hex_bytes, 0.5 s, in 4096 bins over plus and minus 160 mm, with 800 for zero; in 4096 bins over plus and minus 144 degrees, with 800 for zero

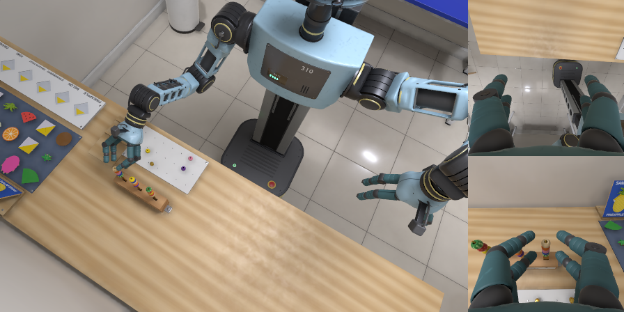R -313 894 331, -43 54 -72, -86 0 51, 31, tips 19 -24 131, 19 24 131, -19 23 131, -19 -23 131. L 387 623 148, 0 100 0, -89 0 46, 112, tips 19 66 131, 19 -66 131, -19 -66 131, -19 66 131. Base. Camera 1078, 6 93 37, 100 -6 0

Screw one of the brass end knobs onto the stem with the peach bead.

7108086237FF799800BCA8008188008007E77FD8008008008008008007FA8007FE800800800000800800800800800800800800800800800800800800800
